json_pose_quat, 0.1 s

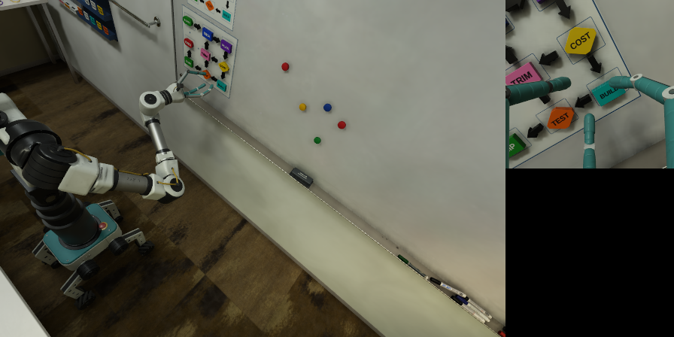R 761 -115 1072, 99 -10 0, -5 -49 -87, 56, tips 0 -34 199, 30 18 200, -30 17 199. Base. Camera 22 -830 1819, 55 26 -79, 63 -76 19
{"arm": {"position": [0.761, -0.115, 1.072], "rotation": [0.323, -0.592, 0.386, -0.629], "gripper": 0.056, "thumb": [0.000, -0.034, 0.199], "index": [0.030, 0.018, 0.200], "middle": [-0.030, 0.017, 0.199]}, "base": [0.000, 0.000, 0.000]}

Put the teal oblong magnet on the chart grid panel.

{"arm": {"position": [0.676, -0.130, 1.102], "rotation": [0.321, -0.593, 0.384, -0.630], "index": [0.030, 0.017, 0.199], "middle": [-0.029, 0.017, 0.199]}}
